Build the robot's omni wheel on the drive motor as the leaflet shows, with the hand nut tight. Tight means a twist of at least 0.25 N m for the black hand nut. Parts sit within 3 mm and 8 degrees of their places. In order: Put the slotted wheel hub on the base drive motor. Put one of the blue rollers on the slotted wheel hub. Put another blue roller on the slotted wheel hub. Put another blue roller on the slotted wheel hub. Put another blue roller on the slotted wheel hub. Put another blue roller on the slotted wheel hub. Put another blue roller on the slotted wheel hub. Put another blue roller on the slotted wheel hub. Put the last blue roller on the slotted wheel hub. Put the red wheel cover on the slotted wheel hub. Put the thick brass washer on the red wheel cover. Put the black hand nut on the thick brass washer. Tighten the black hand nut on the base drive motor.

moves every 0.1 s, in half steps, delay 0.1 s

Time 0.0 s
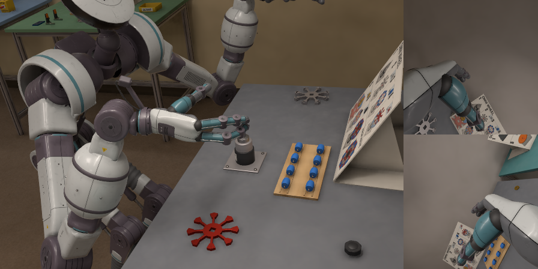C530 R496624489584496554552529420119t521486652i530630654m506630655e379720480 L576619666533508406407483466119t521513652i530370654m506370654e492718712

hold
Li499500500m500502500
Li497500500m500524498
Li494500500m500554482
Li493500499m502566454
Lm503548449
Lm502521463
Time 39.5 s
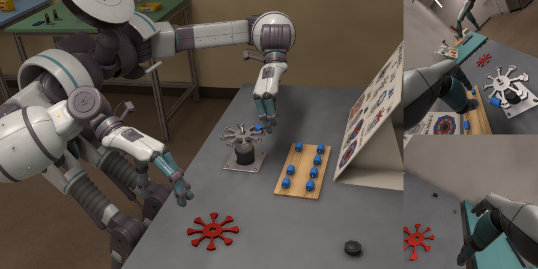C530 R458654453521594474573467440119t521486652i530630654m506630655e319644457 L529672541509598480525517595016t521468653i523417655m509446592e538649685

L507506485498462503500
L510508485498460503500
L508510484498460503500
L507510485498462503500
L507508485498462503500
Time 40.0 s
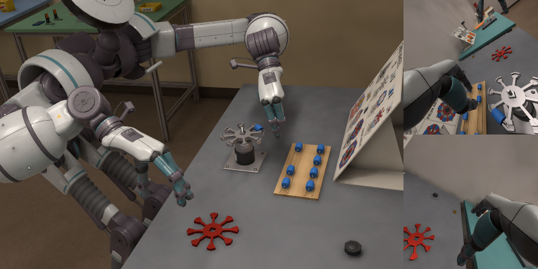C530 R458654453521594474573467440119t521486652i530630654m506630655e319645457 L531674537512598483492518598016t521468653i523417655m509446592e539647683

L507508485498462503500
L509510486498462503500
L509512486498462503500e504502472
L507512485498462503500e505502470
L507512485497462505500e504506460
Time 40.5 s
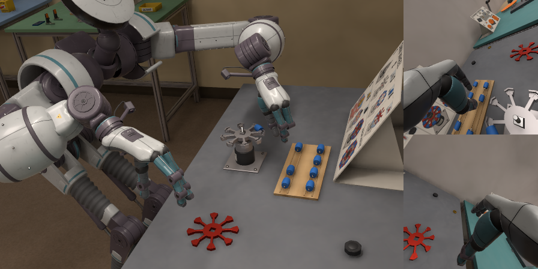C530 R458654453521594474573467440119t521486652i530630654m506630655e319644457 L534676533513598485459519589016t521468653i523417655m509446592e540648676

L507514485497462505500e504510460
L509514486497462505500
L509514486497460505500
L509516486497460505500
L507516485497462505500
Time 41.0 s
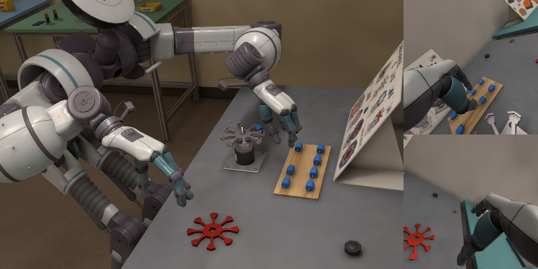C530 R458654453521594474573467440119t521486652i530630654m506630655e319644457 L536679530512598486429518568016t521468653i523417655m509446592e541652666

L506518487497462505500e502508456
L507522488497462505500
L506524490495462504500
L504526493495464504500
L503530495496470502500
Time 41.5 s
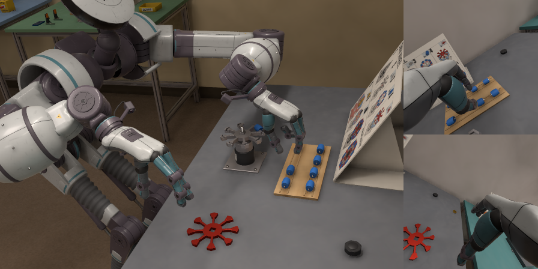C530 R458654453521594474573467440119t521486652i530630654m506630655e319645457 L538686527511598485408516537016t521468653i523417655m509446592e540657655

L502536497499480502500
L499532497500490500500e498512492
hold
L500502500
hold
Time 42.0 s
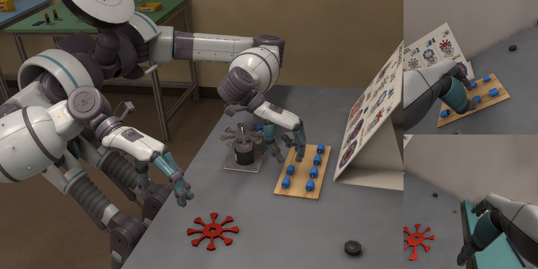C530 R458654453521594474573467440119t521486652i530630654m506630655e319644457 L538691526512598486406516530016t521468653i523417655m509446592e540659652

hold
hold
L501516498
L501530498
L501540498499500502500
L501536498
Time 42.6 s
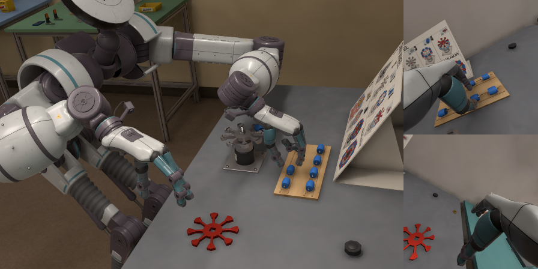C530 R458654453521594474573467440119t521486652i530630654m506630655e319644457 L538696526512598485406516530016t521468653i523417655m509446592e539662652

L500524500
hold
hold
Lt500496500i500504500
Lt500495500i501505500
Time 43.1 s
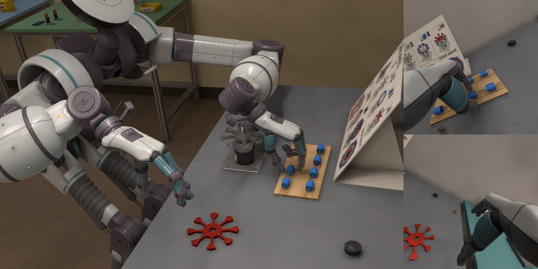C530 R458654453521594474573467440119t521486652i530630654m506630655e319644457 L538698526511598485406515530015t521467653i523417655m509446592e539664653

Lt500495500i501506500
Lt500496500i501506500
Lt500496500i501505500
Lt500496500i500501500
Lt500498499i500503499
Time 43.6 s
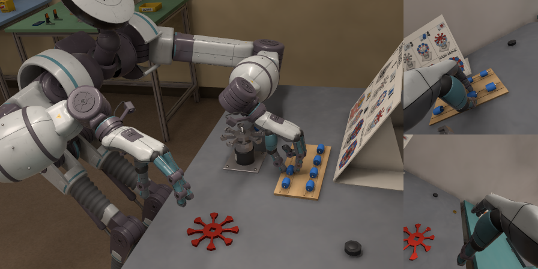C530 R458654453521594474573467440119t521486652i530630654m506630655e319644457 L538699526511598485406515530007t522461654i524423655m509446592e539664653

Lt501495498i501507498m500500498
Lt501492498i502511497m500501496
Li501510497
L500488500t500491498m500500496
L499466502m500500496e505474496
